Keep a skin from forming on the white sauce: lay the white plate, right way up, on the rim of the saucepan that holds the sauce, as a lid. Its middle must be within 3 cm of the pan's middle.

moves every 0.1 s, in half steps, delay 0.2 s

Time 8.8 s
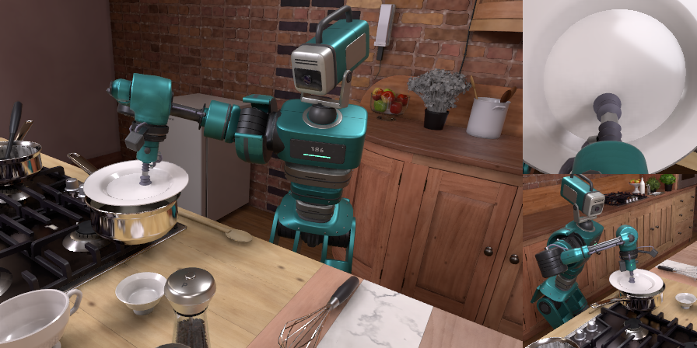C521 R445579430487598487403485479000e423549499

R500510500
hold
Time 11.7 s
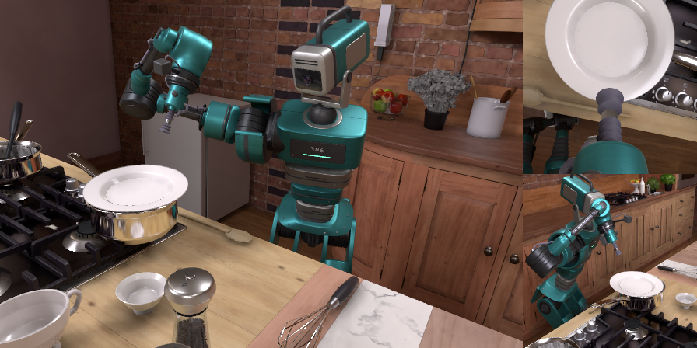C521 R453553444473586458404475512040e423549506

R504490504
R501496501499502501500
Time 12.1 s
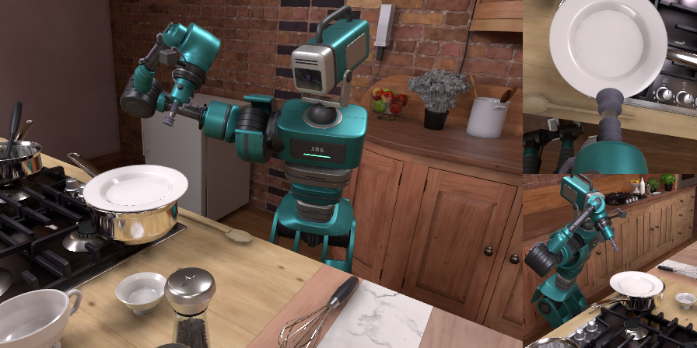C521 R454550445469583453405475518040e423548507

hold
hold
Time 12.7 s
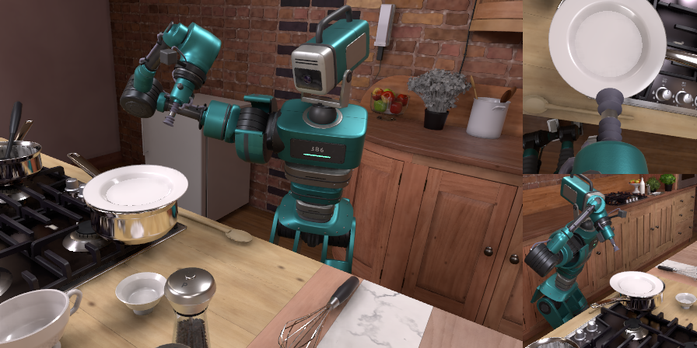C521 R454550445468583453405474519040e423548507

hold
hold
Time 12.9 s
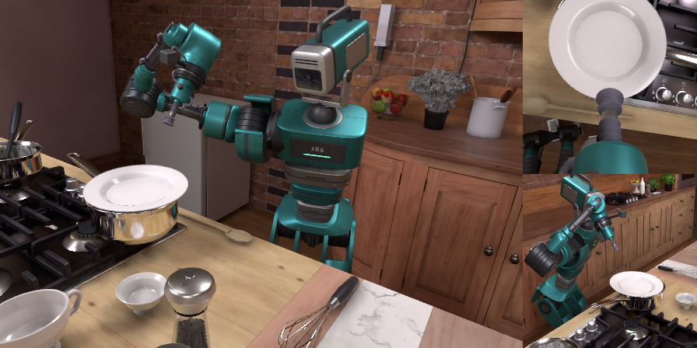C521 R454550445468583453405474519040e423548507

done
